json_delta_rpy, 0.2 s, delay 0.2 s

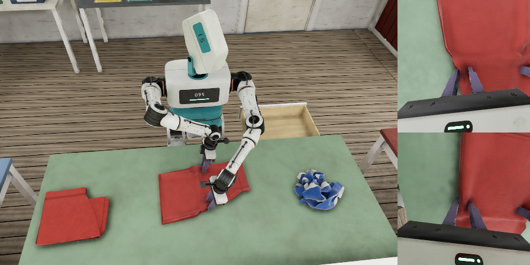R 369 3 816, 10 -17 -98, 100 3 10, 31. L 582 7 817, -7 -22 -97, -99 -13 10, 29. Base. Camera 1251 -136 2125, -65 8 -75, 11 99 1

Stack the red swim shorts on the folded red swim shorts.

{"right": {"position": {"x": 1.8, "y": -0.2, "z": 0.0}, "rotation": {"roll": 0.4, "pitch": -1.0, "yaw": 0.0}, "grip": 0.17}, "left": {"position": {"x": -1.6, "y": 0.4, "z": -0.1}, "rotation": {"roll": -0.3, "pitch": 0.9, "yaw": 0.0}, "grip": 0.16}}
